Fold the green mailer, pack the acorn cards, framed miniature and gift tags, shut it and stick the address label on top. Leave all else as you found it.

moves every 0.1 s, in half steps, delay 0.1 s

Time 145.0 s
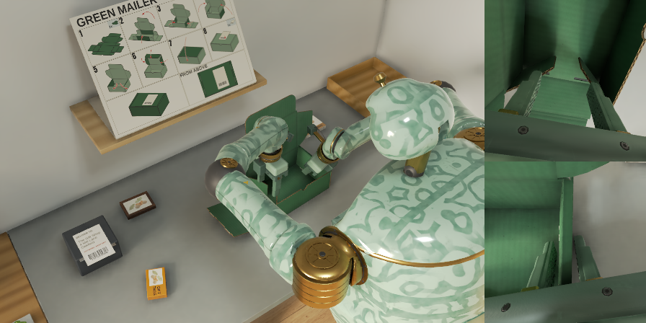C544 R549803547469586540564488576021e630726538 L516787513500600500559500419060e488712450

hold
R499534506508502504513
R499514506508508507500
R500496507504516509520e506504498
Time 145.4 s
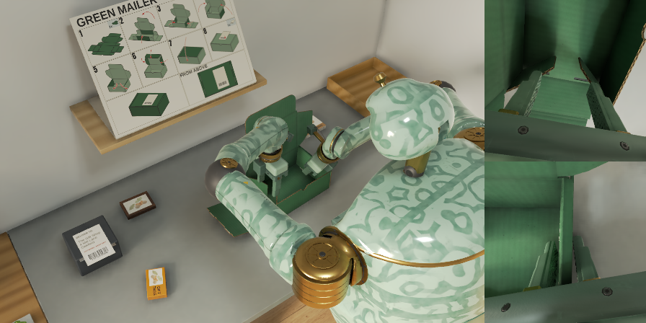C544 R549803547469587539564489576034e630726538 L516787513500600500559500419060e488712450

R499492506501524514500
R498494504497528517500
R500498503498520511500
R500500503499510506500
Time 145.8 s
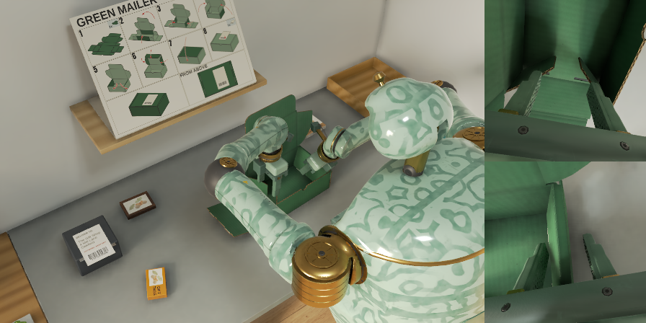C544 R549801547468585541576497565046e632727538 L516787513500600500559500419060e488712450

hold
hold
R500502503506488495497
R501502502510478490500
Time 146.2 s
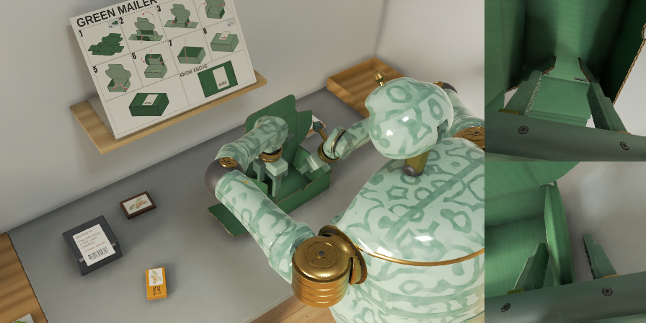C544 R549801547468585542576497564046e632727538 L516787513500600500559500419060e488712450

R501504502511476487497
R501506502509480488500
R502508503505488494497
R502508503
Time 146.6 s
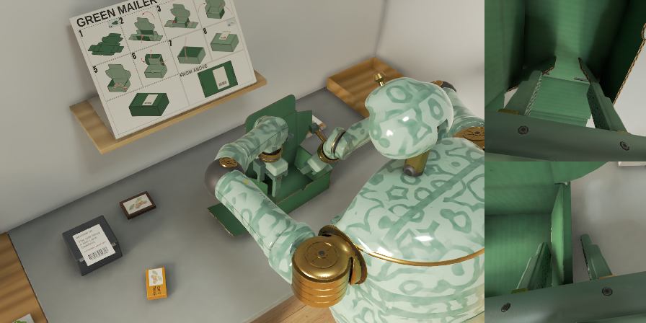C544 R549801547468585543565487575037e631726538 L516787513500600500559500419060e488712450

R502512503500498500497
R502516503
R502518503500498500497
R502520503
